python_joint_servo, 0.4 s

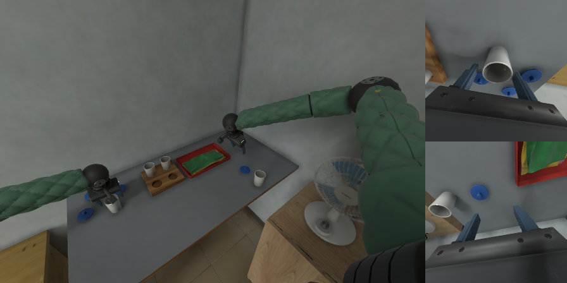R joints 101 55 -124 99 -106 75 -55, 796 -466 146, 8 -33 -94, 97 23 1, 74. L joints 77 47 -100 107 60 -71 81, 770 212 71, 25 6 -97, -23 97 0, 76. Torso joints 853. Base. Camera 148 -36 744, 75 -31 -58, -38 -92 0
right.servo_j([1.760, 0.959, -2.156, 1.729, -1.855, 1.307, -0.954])
right.gripper.move(0.074)
left.servo_j([1.347, 0.813, -1.746, 1.863, 1.039, -1.243, 1.413])
left.gripper.move(0.076)
torso.move(0.853)
base.move(0.000, 0.000, 0.000)

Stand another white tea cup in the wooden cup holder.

right.servo_j([1.761, 0.961, -2.157, 1.731, -1.856, 1.307, -0.953])
left.servo_j([1.321, 0.806, -1.749, 1.846, 1.017, -1.225, 1.416])
